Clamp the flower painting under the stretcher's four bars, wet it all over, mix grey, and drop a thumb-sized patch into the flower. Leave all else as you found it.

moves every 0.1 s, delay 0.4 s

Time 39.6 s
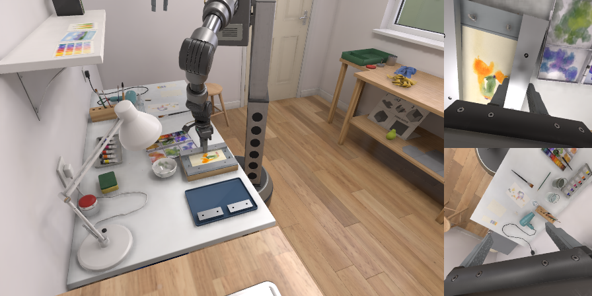C535 R415555651484599495467490406110e462460701 L478684503500600500467500594037e479563462

L501499500500500500513
hold
hold
hold
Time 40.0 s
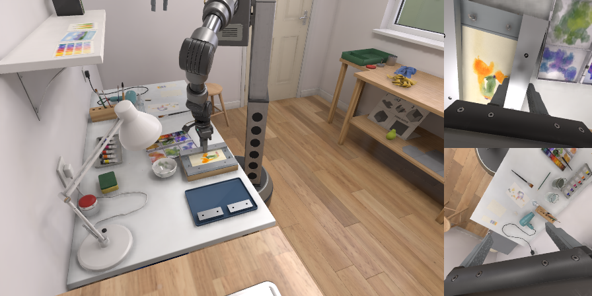C535 R415555651484599495467490406110e462460701 L478684503499600500467499594037e479563462

L500492500
L500478499
L505472488
L515481469
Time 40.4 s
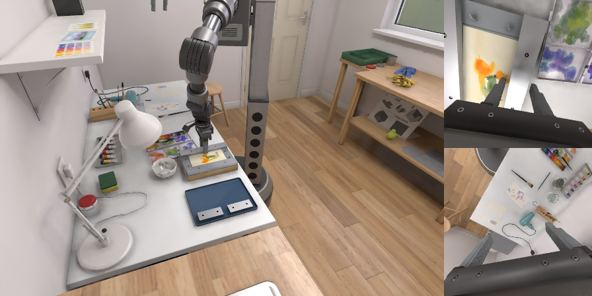C535 R414555651484599495467490406110e462460701 L478683502499600501467499594050e480563461

L523492452
L527499444
L527500443
L526500444
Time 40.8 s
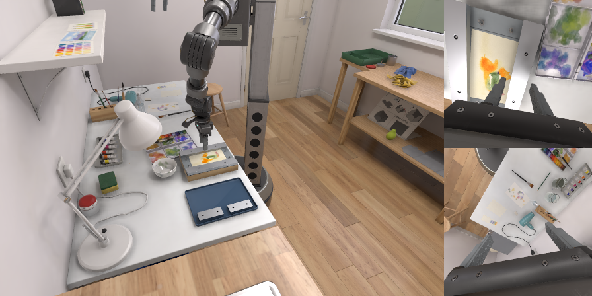C535 R414555651485599496467490406110e462460701 L478677501499600500467499594050e482557459

L526500445
L526500444
L527500444
L526500443
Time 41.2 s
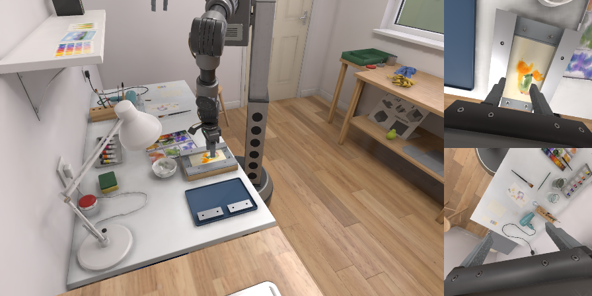C535 R415555651484599495467490406110e462460701 L488675481500600500467499594050e490546456

L527500443
L526501445
L526500444499500500500
L526500445
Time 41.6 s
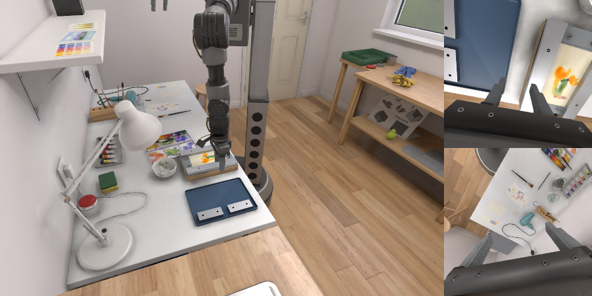C535 R414555651484599495467490406110e462460701 L498675459499600501467499594050e492543456

L523500451
L519501462
L511501476
L506500489
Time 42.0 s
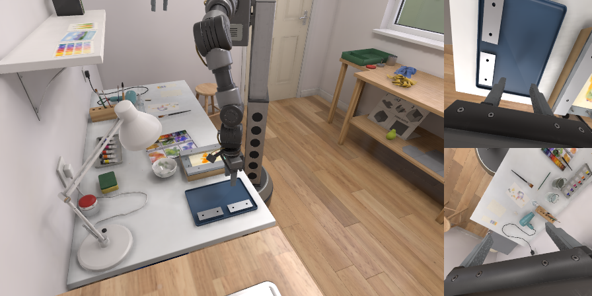C535 R414555651484599495467490406110e462460701 L508675436499600501467499594050e493548456

hold
hold
hold
hold
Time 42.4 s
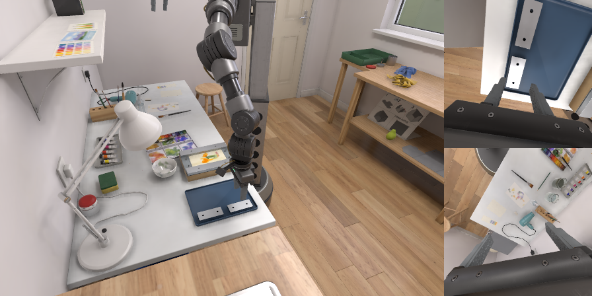C535 R415555651484599495467490406110e462460701 L516675421500600501467499594050e496558458

L500500500
hold
hold
hold
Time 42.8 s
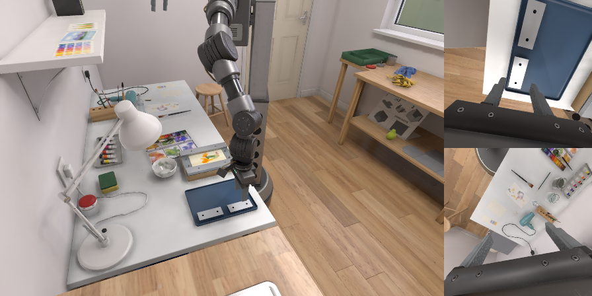C535 R414555651484599495467490406110e462460701 L516675420500600500467500594050e496559458

L500515501500500500496
L500529500
L500536501
L500530499
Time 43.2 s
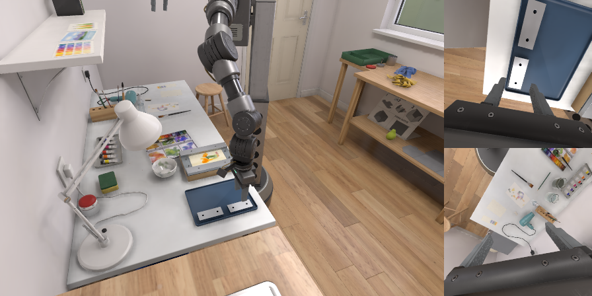C535 R414555651484599496467490406110e462460701 L516675420499600500467500594050e496559458

L500523500
L500515501
L500507501
hold
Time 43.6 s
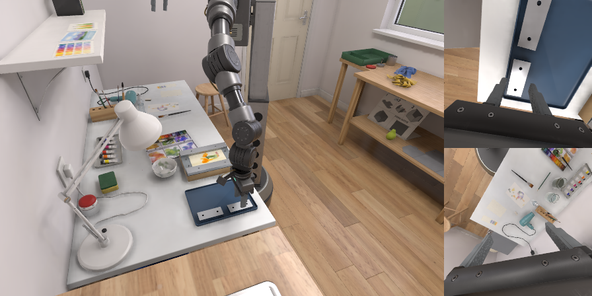C535 R414555651484599495467490406110e462460701 L516685420500600500467499594046e499569461

hold
hold
L500501500500500500460
L500500500500500500460
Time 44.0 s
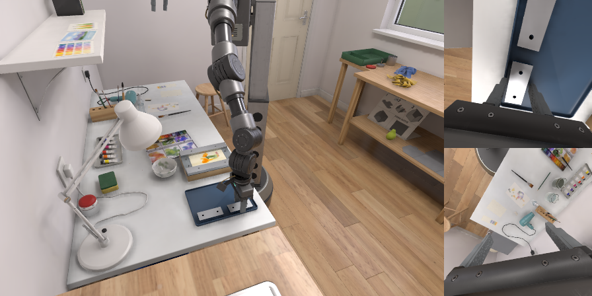C535 R415555651484599495467490406110e462460701 L516691420500600500467500594046e503577465

L500501500500500500460
L500501500500500500490
L500499500500500500490
L500488500500500500490
L498474501500499500500
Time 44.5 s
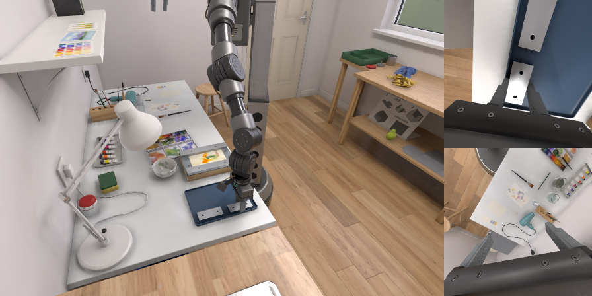C535 R415555651484599495467490406110e462460701 L516691420500600500467500594037e503577465

L492463507500493500500
L484462518501485500500
L473468530501477500500
L465476539501471500500
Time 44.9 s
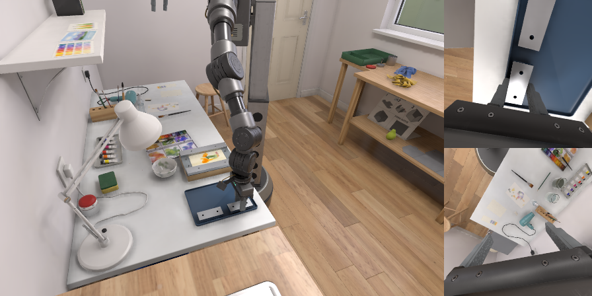C535 R415555651484599496467491406110e462460701 L516688420500600500467500594037e502576464

L460484545501468499500
L459488545501467499500
L458492545501468500500
L458495544501468500500
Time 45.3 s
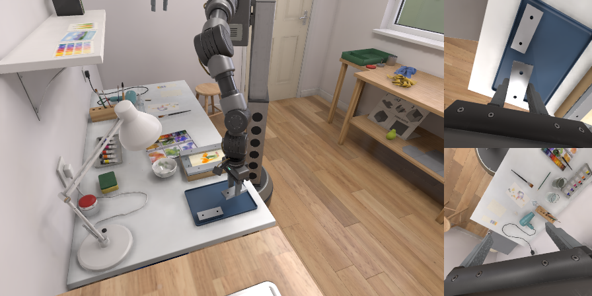C535 R414555651484599496466490406110e462460701 L508675428499600499446500584037e493554457

L458498544501467500500
L458501544500467500500
L459504544500468500500
L459507544500468500500
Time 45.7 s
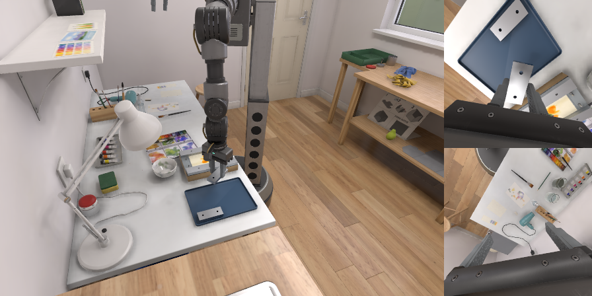C535 R415555651484599496467491406110e462460701 L493671445500600500415500553037e493539456

L460510543500468500500
L461513541500469500500
L469514533500475500500
L479513523500482500500
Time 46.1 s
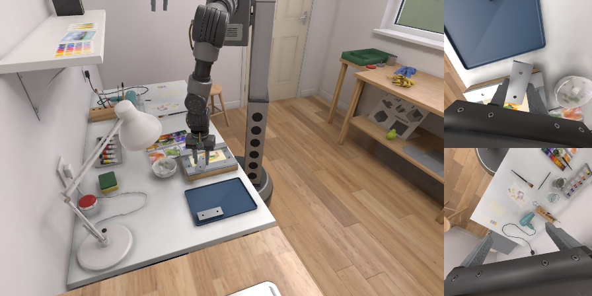C535 R415555651484599496467490406110e462460701 L476671463500600500401500511037e491540456

L488508513501490500500
hold
L500500500500499500500
hold
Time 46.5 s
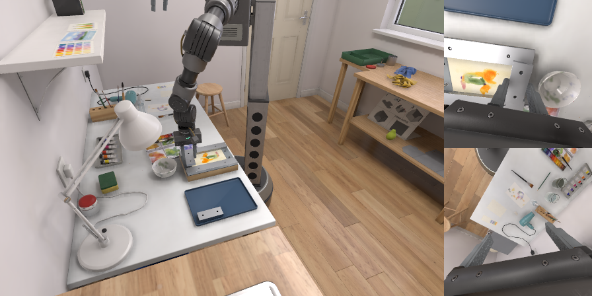C535 R414555651484599496467490406110e462460701 L463676477500600500404500473037e485550458

L501500500
hold
hold
L501504499
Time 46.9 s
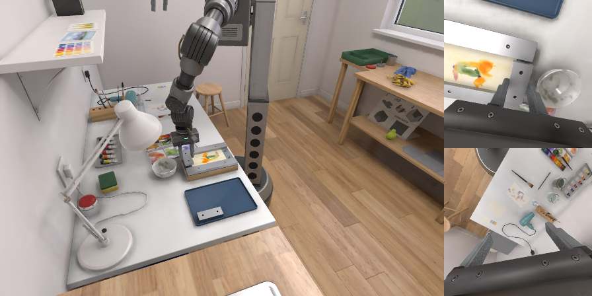C535 R415555651484599496467490406110e462460701 L460678479500600500406500467037e483553459

L501509499
L500511499500499500500
L499510500
L500510500
L501511500
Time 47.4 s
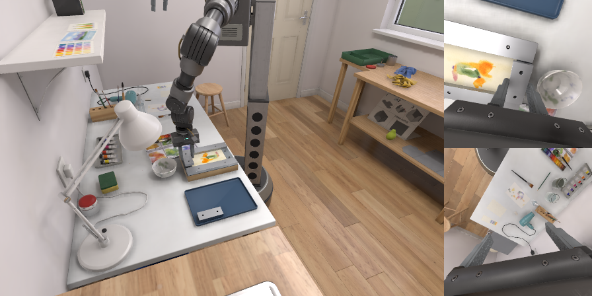C535 R414555651484599495467490406110e462460701 L461679479500600500406500467037e482553459

L501510500
L501513500
hold
hold
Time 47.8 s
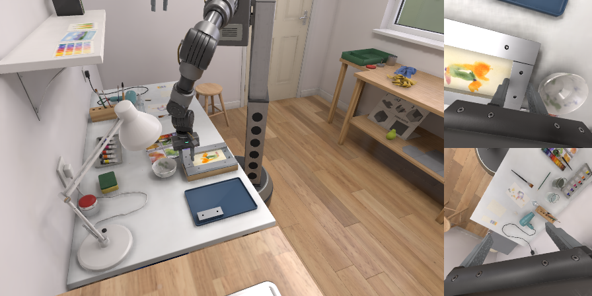C535 R414555651484599495467490406110e462460701 L461683479500600500406500466037e481557460

hold
hold
hold
L501504500
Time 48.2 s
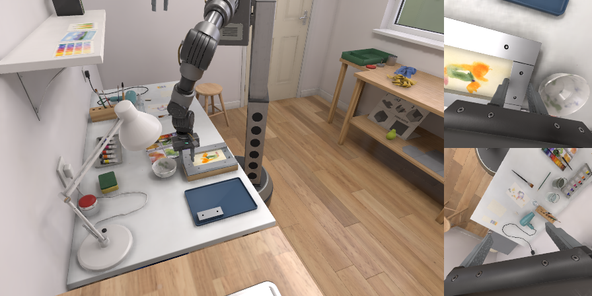C535 R415555652484599495467490406110e462460701 L460684479499600499406499466037e481558460

L501499500
L501497500
hold
hold
hold
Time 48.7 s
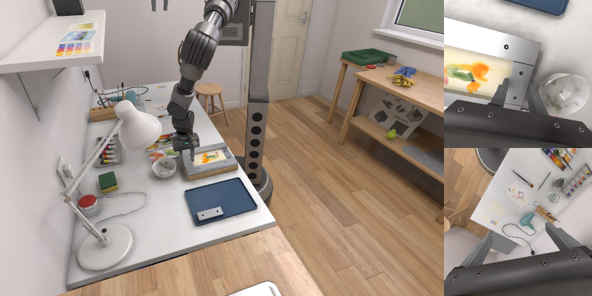C535 R415555652484599495467490406110e462460701 L460684479500600500406499466037e481558460

hold
hold
L501499500501501499513
hold
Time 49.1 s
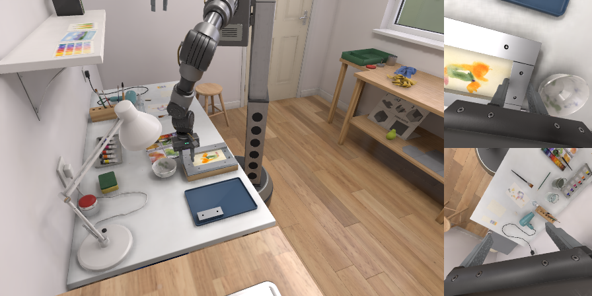C535 R414555651484599496467491406110e462460701 L460684479499600500406499466037e481557460

hold
L500498500500500500500
L500498500
L500487500
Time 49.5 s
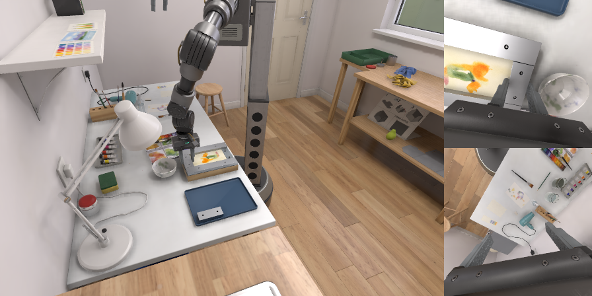C535 R414555651484599496467491406110e462460701 L460683479499600500406499466037e481557460

L501474497500498500500
L507474482500488500500
L515486464500477500500
L521496451500469500500
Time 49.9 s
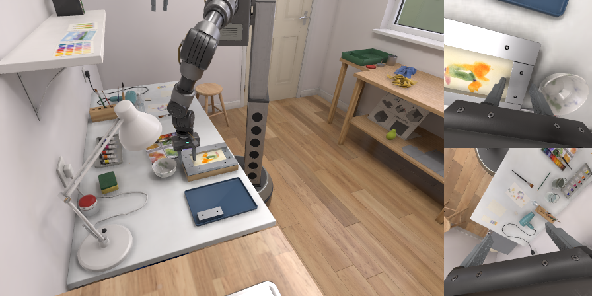C535 R415555651484599495467490406110e462460701 L461683479499600500406500466050e481557460

L522500446500465500500
L521501445500465500500
L521501446501465500500
L522500446500465500500
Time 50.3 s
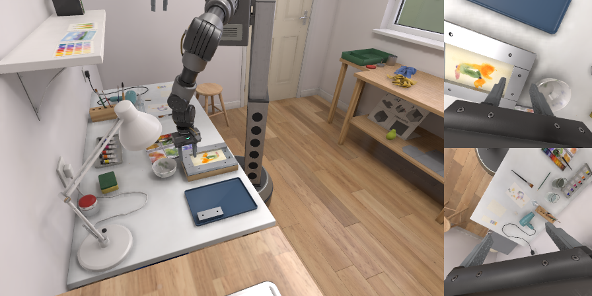C535 R414555651484599495467490406110e462460701 L463675472500600500412499453050e486548457

L522500447500465500500
L522501448500466500500
L521501447500466500500
L522501447500465500500
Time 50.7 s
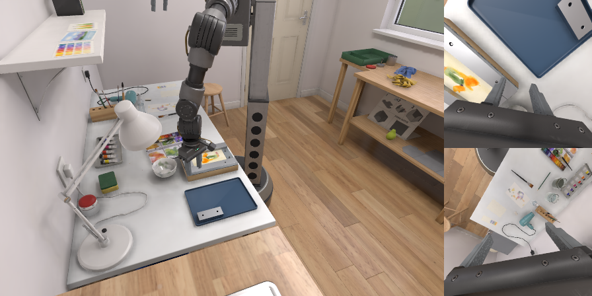C535 R414555651484599496467490406110e462460701 L472675451500600500444500417050e489545456

L520501448499466500500
L518500456499471500500
L513500468499478500500
L508500482499488500500
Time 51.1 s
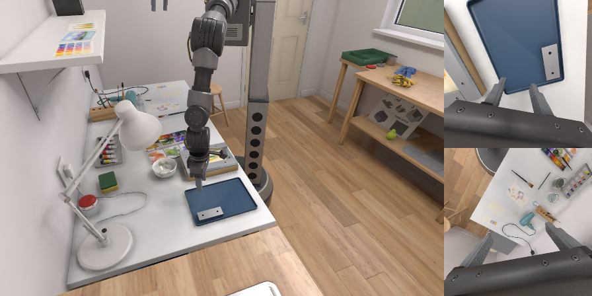C535 R415555651484599495467490406110e462460701 L480675430500600501488501401050e489548457

hold
hold
L499499501500500500500
hold
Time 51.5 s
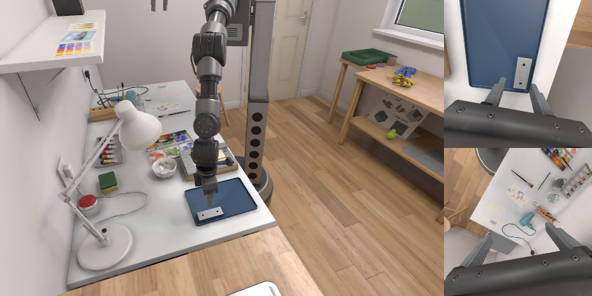C535 R414555651484599495467490406110e462460701 L487675412500600500528500404050e490558458

L500500500
hold
hold
hold
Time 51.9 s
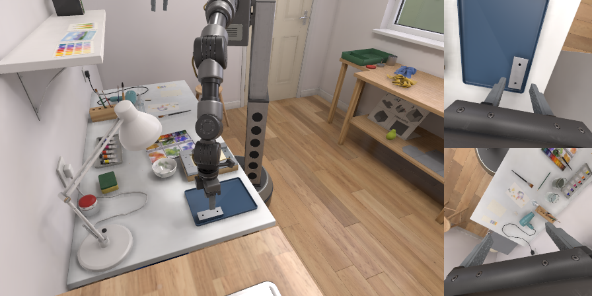C535 R414555651484599495467490406110e462460701 L488675411500600500531500405050e491559459

L500514501500500500496
L500529501
L500536502500499500500
L500530500
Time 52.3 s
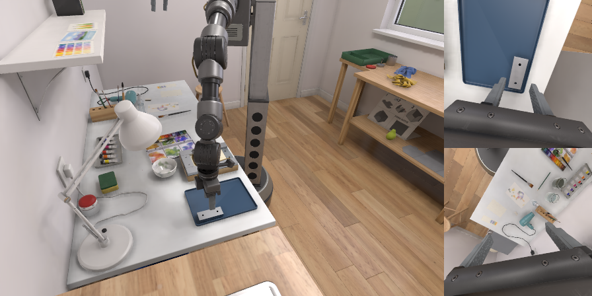C535 R415555651484599496467490406110e462460701 L488675410500600500531500405050e491560459

L499522500
L500516501
hold
hold
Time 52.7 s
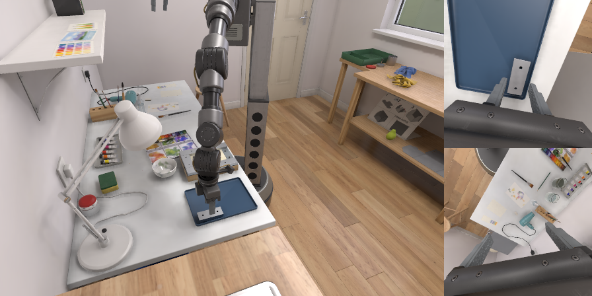C535 R414555651484599495467490406110e462460701 L488684411500600500532500405046e492572463

hold
L500501500
hold
hold
